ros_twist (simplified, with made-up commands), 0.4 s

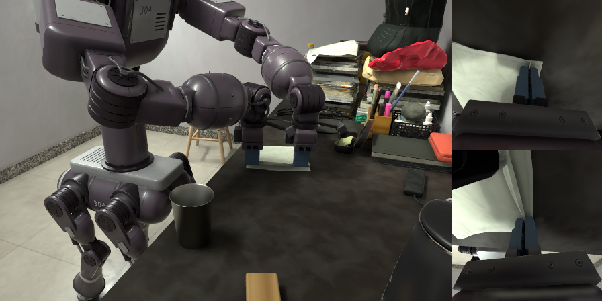R 578 -158 771, 0 1 -100, 28 -96 -1, 2. L 703 -116 769, 0 0 -100, 30 -95 0, 2. Camera 823 -960 1172, -34 85 -41, 93 37 0

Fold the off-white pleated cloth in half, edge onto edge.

right_twist: {linear: {x: 0.000, y: -0.002, z: -0.001}, angular: {x: 0.00, y: 0.00, z: 0.00}}
right_gripper: {position: 0.028}
left_twist: {linear: {x: 0.000, y: -0.002, z: -0.001}, angular: {x: 0.00, y: 0.01, z: 0.00}}
left_gripper: {position: 0.029}
